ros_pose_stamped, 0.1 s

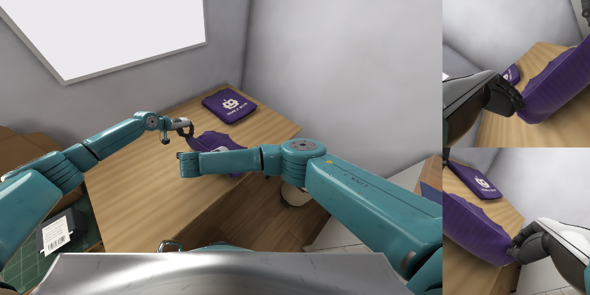R 441 -5 161, 13 -13 -98, 70 -69 19, 0, tips 20 41 123, 22 58 126, 5 54 125. L 601 157 160, 13 -13 -98, -70 69 -19, 0, tips 17 -41 123, 21 -57 125, 6 -56 125. Base. Head 0 52. Camera 116 0 687, 62 0 -79, 0 -100 0
right_pose: {position: {x: 0.4412, y: -0.0047, z: 0.1615}, orientation: {x: 0.919, y: 0.382, z: 0.036, w: 0.087}}
right_gripper: {position: 0.0003}
right_thumb: {thumb_x: 0.0200, thumb_y: 0.0406, thumb_z: 0.1234}
right_index: {index_x: 0.0218, index_y: 0.0576, index_z: 0.1257}
right_middle: {middle_x: 0.0053, middle_y: 0.0542, middle_z: 0.1250}
left_pose: {position: {x: 0.6010, y: 0.1571, z: 0.1603}, orientation: {x: -0.383, y: 0.919, z: -0.086, w: 0.037}}
left_gripper: {position: 0.0000}
left_thumb: {thumb_x: 0.0170, thumb_y: -0.0415, thumb_z: 0.1233}
left_index: {index_x: 0.0205, index_y: -0.0567, index_z: 0.1255}
left_middle: {middle_x: 0.0056, middle_y: -0.0559, middle_z: 0.1254}
base: {forward: 0.0000, left: 0.0000, turn_left: 0.000}
head: {pan: 0.000, tilt: 0.908}

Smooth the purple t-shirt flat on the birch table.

right_pose: {position: {x: 0.4288, y: 0.0089, z: 0.1443}, orientation: {x: 0.921, y: 0.382, z: 0.030, w: 0.066}}
right_gripper: {position: 0.0000}
right_thumb: {thumb_x: 0.0214, thumb_y: 0.0763, thumb_z: 0.1028}
right_index: {index_x: 0.0188, index_y: 0.0303, index_z: 0.1116}
right_middle: {middle_x: 0.0052, middle_y: 0.0423, middle_z: 0.1186}
left_pose: {position: {x: 0.5885, y: 0.1695, z: 0.1432}, orientation: {x: -0.384, y: 0.920, z: -0.067, w: 0.026}}
left_thumb: {thumb_x: 0.0207, thumb_y: -0.0763, thumb_z: 0.1028}
left_index: {index_x: 0.0194, index_y: -0.0300, index_z: 0.1115}
left_middle: {middle_x: 0.0053, middle_y: -0.0415, middle_z: 0.1175}
